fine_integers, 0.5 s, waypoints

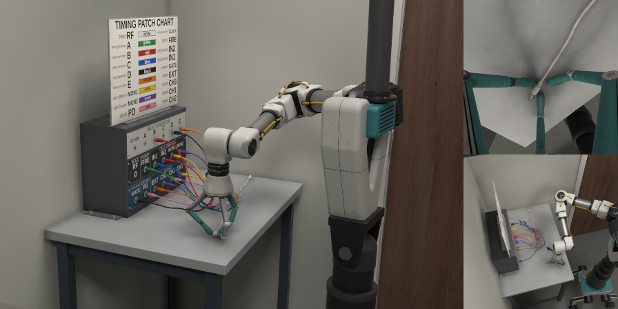R 421 -50 -20, 0 0 -100, -93 -36 0, 23, tips 0 -18 167, 16 9 167, -16 9 168. Base. Camera -415 1269 656, 50 -83 -26, -85 -52 2
42060,-4973,-1997,25928,-17735,-1,2350,0,-1801,16739,1556,924,16733,-1605,887,16762,0,0,0

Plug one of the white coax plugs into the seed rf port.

42029,-4818,-1998,25929,-17736,-2,1414,0,-1301,16739,1156,624,16733,-1105,687,16762,-1,9,-1
